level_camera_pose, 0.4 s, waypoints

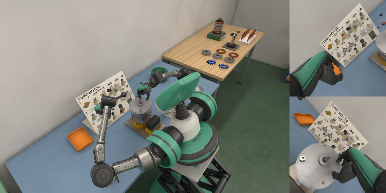R -34 845 935, 0 100 0, -90 0 43, 19, tips 15 22 124, 15 69 126, 7 44 74, -10 40 66, -22 39 60. L -247 795 736, 0 100 0, 63 0 -78, 14, tips 15 -27 124, 15 -68 126, 6 -44 74, -10 -40 66, -21 -40 59. Base. Camera 1056, -2 66 75, 100 3 0
R492711484500600500410500543019t500500500i500500500m500500500r500500500l500500500 L438699434500600500563500422014t500500500i500500500m500500500r500500500l500500500 B500500500

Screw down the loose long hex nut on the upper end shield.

R489711486500600500410500544022t500499500i499505500r500500499l500501500 Lm500500499
